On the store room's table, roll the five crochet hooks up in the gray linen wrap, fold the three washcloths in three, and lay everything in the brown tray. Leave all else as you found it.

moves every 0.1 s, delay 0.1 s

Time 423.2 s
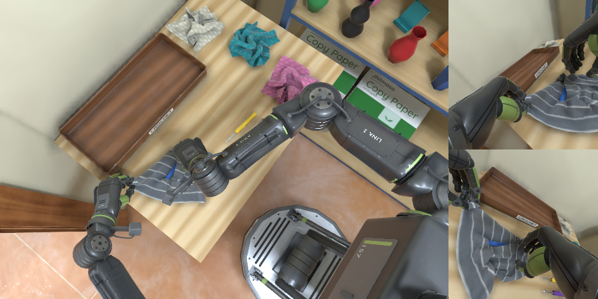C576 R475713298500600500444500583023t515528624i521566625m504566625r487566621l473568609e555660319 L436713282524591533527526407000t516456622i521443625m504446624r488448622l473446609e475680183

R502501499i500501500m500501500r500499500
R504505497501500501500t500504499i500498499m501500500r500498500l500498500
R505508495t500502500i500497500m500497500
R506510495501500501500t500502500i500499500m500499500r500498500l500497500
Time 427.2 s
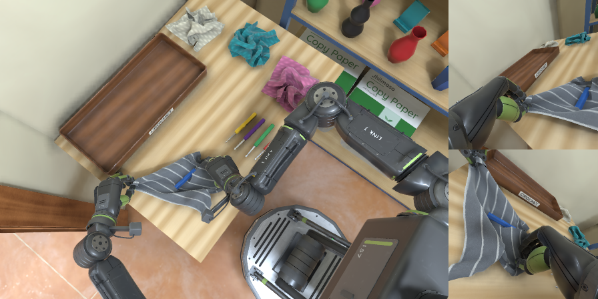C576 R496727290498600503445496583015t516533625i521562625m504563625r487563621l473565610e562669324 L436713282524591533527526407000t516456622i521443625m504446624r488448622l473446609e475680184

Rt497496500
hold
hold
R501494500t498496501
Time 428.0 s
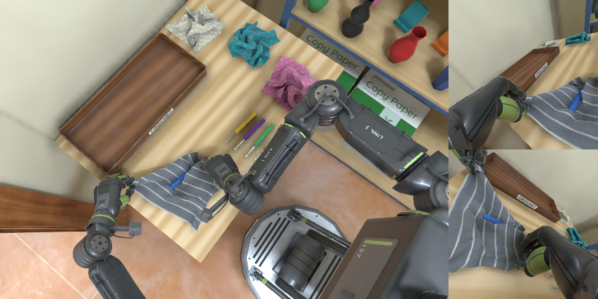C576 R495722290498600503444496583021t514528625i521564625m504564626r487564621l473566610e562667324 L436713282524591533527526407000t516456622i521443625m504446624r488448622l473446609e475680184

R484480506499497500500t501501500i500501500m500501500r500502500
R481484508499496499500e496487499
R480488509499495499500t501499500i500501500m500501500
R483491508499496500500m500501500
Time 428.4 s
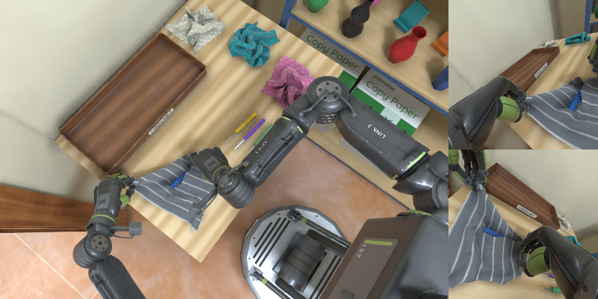C576 R487715292499600502440498580021t515529624i521565625m504565625r487566621l473567610e560662324 L436713282524591533527526407000t516456622i521443625m504446624r488448622l473446609e475680183

R487494506499497500500
R493497503499498500500
hold
hold
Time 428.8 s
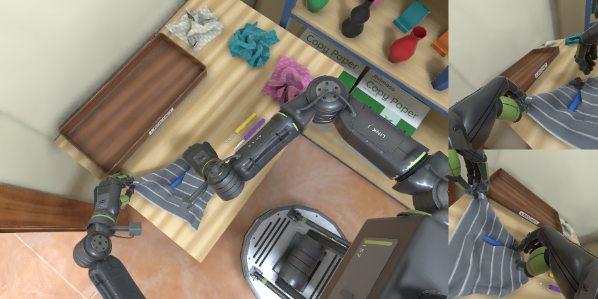C576 R482713294500600500437500578022t515528624i521565625m504565625r487566621l473567610e559660323 L436713282524591533527526407000t516456622i521443625m504446624r488448622l473446609e475680183

hold
R497499498501499499500 L501500500
R491499495503498498500 L501501500
R486499492504497498500 L501502500
R484500490505497498500 L501502500
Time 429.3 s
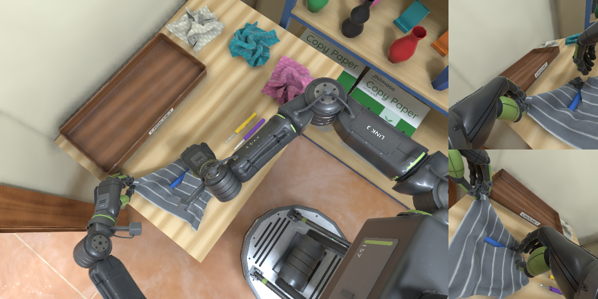C576 R480713294502600502436499577022t515528624i521565625m504565625r487566621l473567610e557660321 L436713282524591533527526407000t516456622i521443625m504446624r488448622l473446609e475681184

R482501489506496497500 L501502500
R481503488506496497500t500501500 L501502500
R480505488506496497500 L501503500
R481508488505496497500r500499500 L501504500
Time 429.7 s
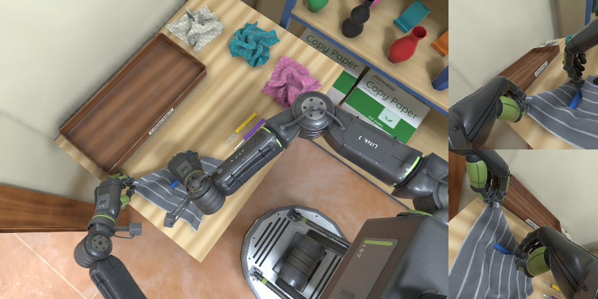C576 R471714289506599511431496573022t515528624i521565625m504565625r487566621l473567610e547659309 L435715282524591533527526407000t516456622i521443625m504446624r488448622l473446609e475681184

R485513491504497498500m500499500e490515478 L501504500
R491517494502498500500e494521484 L501503500
R496520497i500499500e497519489 L501502500
R498518499 L501502500
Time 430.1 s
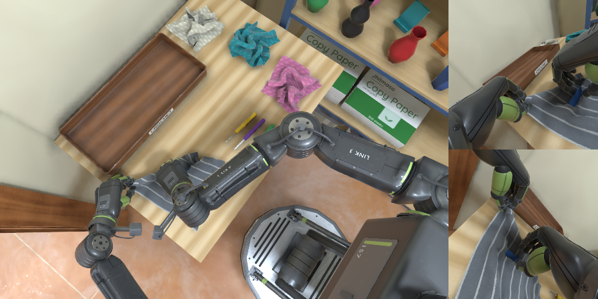C576 R465720285509598516428495570021t515529624i521565625m504565625r487565621l473567610e544664302 L435717282524591533527526407000t516456622i521443625m504446624r488448622l473446609e476682184

R500516500 L501501500
R501512499 L501501500
R502506500
hold
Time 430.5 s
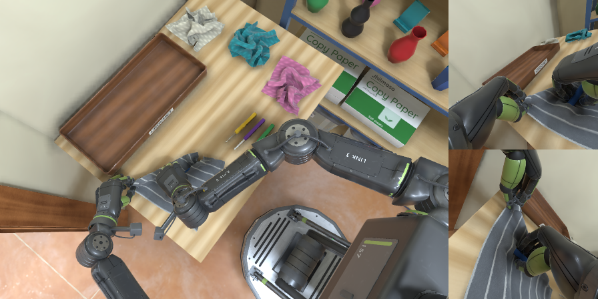C576 R464727285508598516428495569020t515529624i521564625m504564625r487565621l473567610e544669300 L435718282524591533527526407000t516456622i521443625m504446624r488448622l473446609e476682185

hold
L502499500
hold
Rt499501500
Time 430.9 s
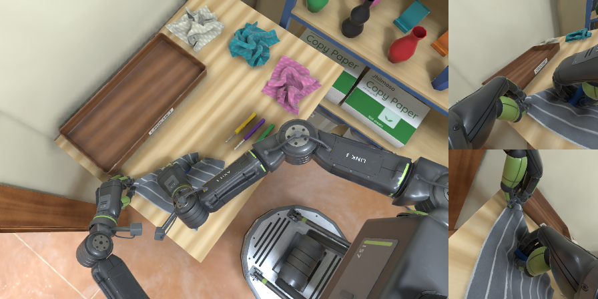C576 R465727285508598516428494569020t515529624i521564625m504564625r487565621l473567610e544669300 L435718282524591533527526407000t516456622i521443625m504446624r488448622l473446609e476683185

hold
Ri500499500m500499500r500499500l499498500
Rt500502500r500494500l499494500
Rt501506499i500497499m500498499
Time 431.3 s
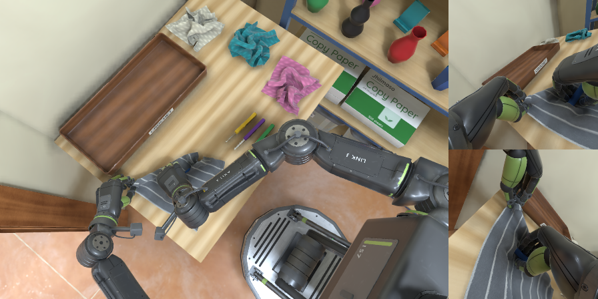C576 R465727285508598516428495569019t515530624i521564625m504564625r487564621l472566610e544669300 L435719282524591533527526407000t516456622i521443625m504446624r488448622l473446609e476683185

Rt500504499r500495500l500495500
Rm500499500
R501499500i500499500
hold
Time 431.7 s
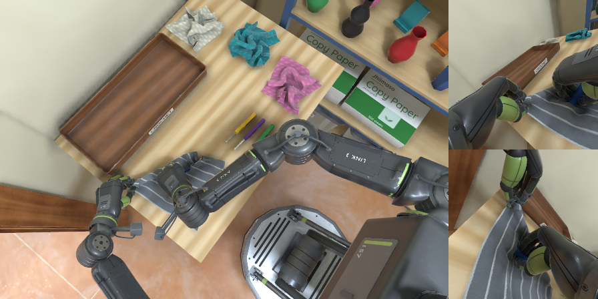C576 R465728285508598516428494569015t515532624i521563625m504563625r487559621l472560610e544669300 L435719282524591533527526407000t516456622i521443625m504446624r488448622l473446609e476682185

hold
hold
Rt501503500i500498500m500499500r500499500
Rt501504499
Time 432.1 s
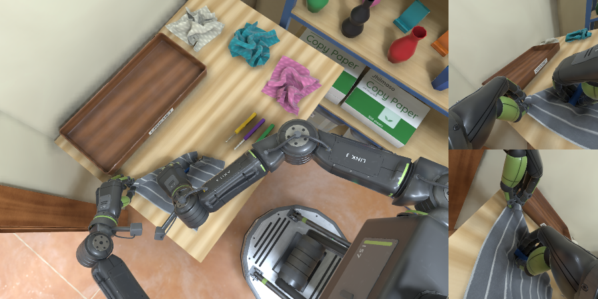C576 R465728285508598516428494569015t515532624i521563625m504563625r487558621l472560610e544669300 L435718282524591533527526407000t516456622i521443625m504446624r488448622l473446609e476682185

Ri500497499m500498499l500499500
Rt501505499i500496499r500499500
hold
Rm500498500
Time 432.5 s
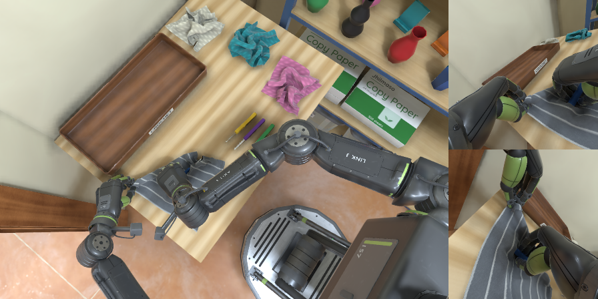C576 R465727285508598516428494569014t515533624i521562625m504562625r487557621l472559610e544669300 L435719282524591533527526407000t516456622i521443625m504446624r488448622l473446609e476682185

hold
Rt500505499l500499500
Rt500506498r500499500
Ri499496499m500498499
hold
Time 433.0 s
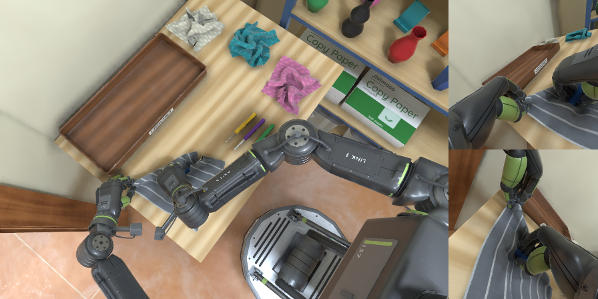C576 R465727285508598516428494569013t515533624i521562625m504562625r487557622l472558610e544669300 L435718282524591533527526407000t516456622i521443625m504446624r488448622l473446609e476682185

R502498501
R503495501499500501500t501507498
R504493503498500502500
R505491504497500503500i500496499
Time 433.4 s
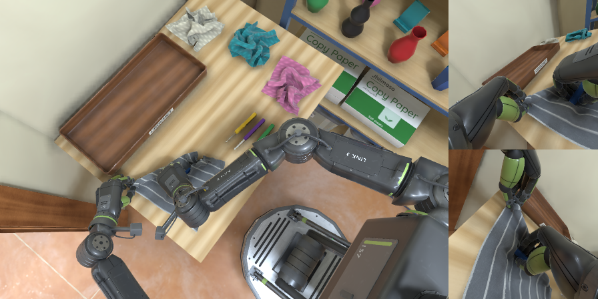C576 R465726285507599515428494569013t515533624i521561625m504561625r487557622l472558610e545669302 L435719281524591533527526407000t516456622i521443625m504446624r488448622l473446609e476683185

R506491505497500503500m500498499
R506491504497500503500
R507491505498500502500
R508491506498500501500
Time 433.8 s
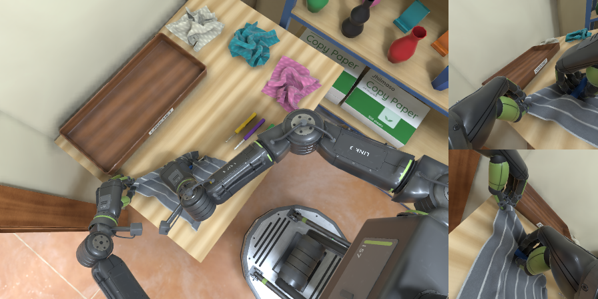C576 R467723287503599511428494570013t515533624i521561625m504561625r487556622l472558610e547668306 L435718282524591533527526407000t516456622i521443625m504446624r488448622l473446609e476683185

R509491507498500501500
R510492508
R511493508499501501500
R510493508499501501500
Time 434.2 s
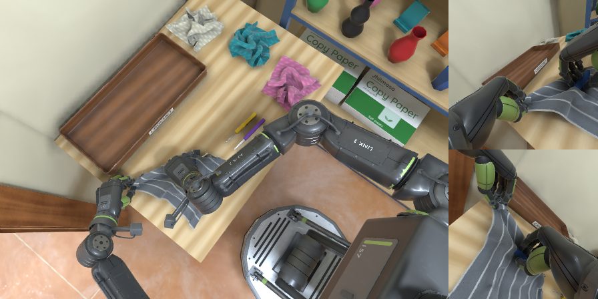C576 R470720290501600509429495570013t515533624i521561625m504561625r487556622l472558610e551667313 L435719282524591533527526407000t516456622i521443625m504446624r488448622l473446609e476683185

R510494509499501501500e508496511
R511495508e507495510
R511496508
R510497508500501500500 L500498499500500500500
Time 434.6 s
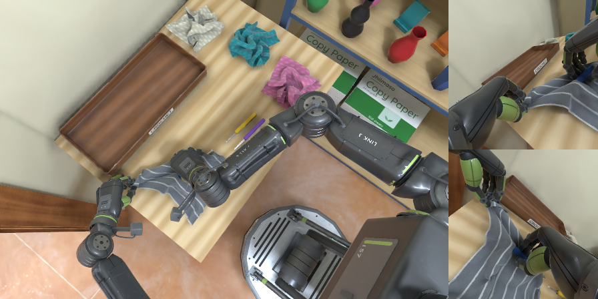C576 R474718293500600508429495571013t516534623i521562625m504561625r487556621l472558610e554666316 L435719282524591533527526407000t516456622i521443625m504446624r488448622l473446609e476683185

R509497508
R508498506500501500500
R508499506500501500500
R507500505
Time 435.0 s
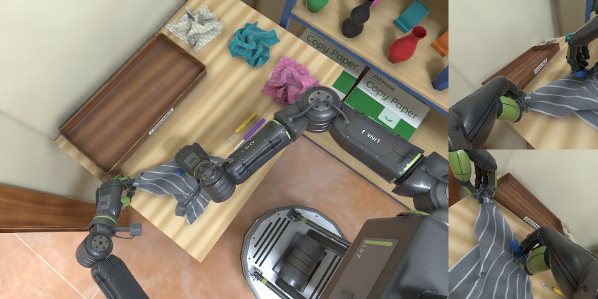C576 R477717296500600508430494572008t517537623i521560625m504560624r487556621l472558610e557666320 L435718281524591533527526407000t516456622i521443625m504446624r488448622l473446609e476682185

R505500503
hold
hold
hold
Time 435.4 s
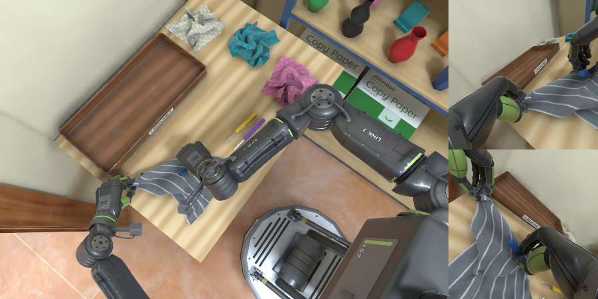C576 R478717297500600508431495572008t516537622i521560625m504560624r487556621l472558610e558666321 L435718281524591533527526407000t516456622i521443625m504446624r488448622l473446609e476682185

R502499501
hold
hold
hold
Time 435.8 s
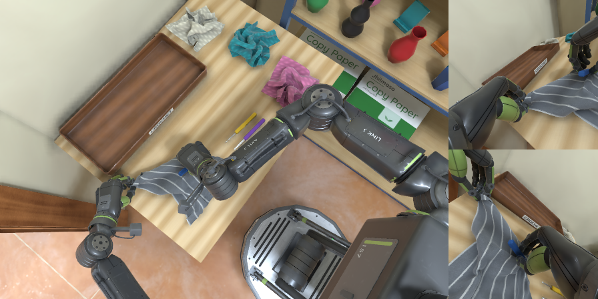C576 R478717297500600508431495572008t516537622i521560625m504560624r487556621l472558610e558666321 L435718281524591533527526407000t516456622i521443625m504446624r488448622l473446609e476682185

hold
hold
hold
hold
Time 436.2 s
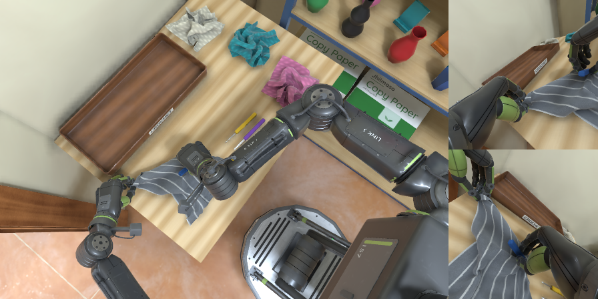C576 R478717297500600508431495572008t516537622i521560625m504560624r487556621l472558610e558666321 L435718281524591533527526407000t516456622i521443625m504446624r488448622l473446609e476682185

Ri500496499
hold
hold
hold
hold
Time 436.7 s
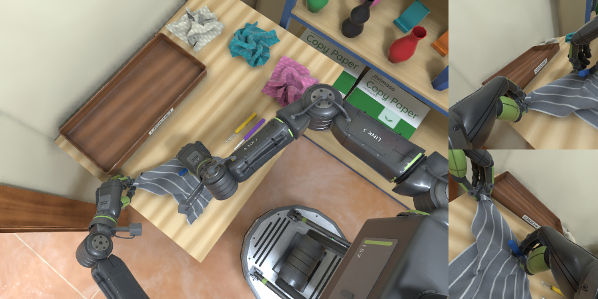C576 R478717297500600508431495572008t516537623i521560625m504560624r487556621l472558610e558666321 L435718281524591533527526407000t516456622i521443625m504446624r488448622l473446609e476682185

hold
hold
hold
hold
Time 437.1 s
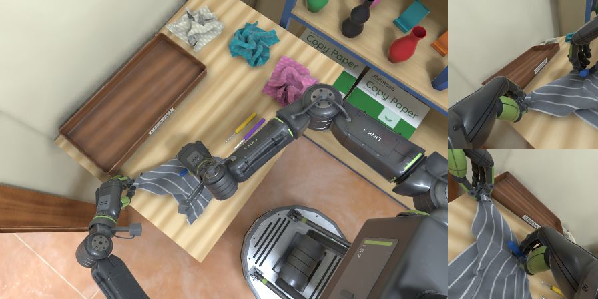C576 R478717297500600508431495572008t516537623i521560625m504560624r487556621l472558610e558666321 L435718281524591533527526407000t516456622i521443625m504446624r488448622l473446609e476682185

hold
hold
Rt501503499
hold
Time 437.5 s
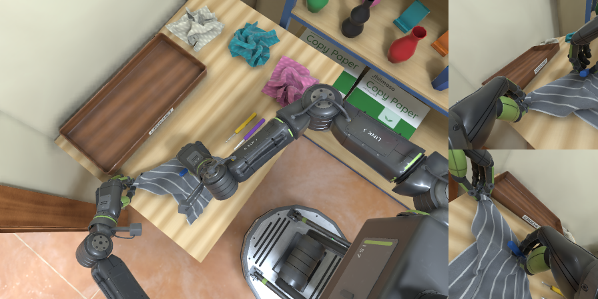C576 R478717297500600508431495572008t516537623i521560625m504560624r487556621l472558610e558666321 L435718281524591533527526407000t516456622i521443625m504446624r488448622l473446609e476682185

hold
hold
hold
hold
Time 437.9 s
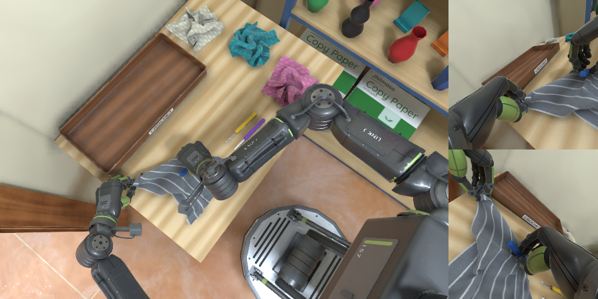C576 R478717297500600508431495572008t517537623i521560625m504560624r487556621l472558610e558666321 L435718281524591533527526407000t516456622i521443625m504446624r488448622l473446609e476682185

hold
hold
hold
hold
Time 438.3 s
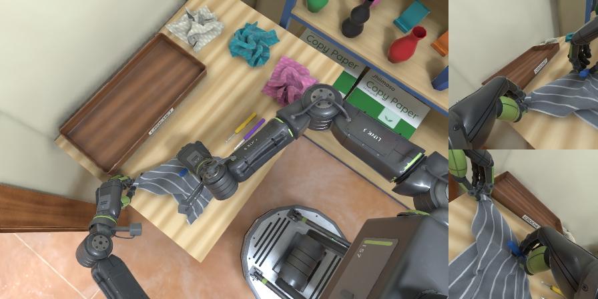C576 R478717297500600508431495572008t517537623i521560625m504560624r487556621l472558610e558666321 L435718281524591533527526407000t516456622i521443625m504446624r488448622l473446609e476682185

hold
hold
hold
hold
hold
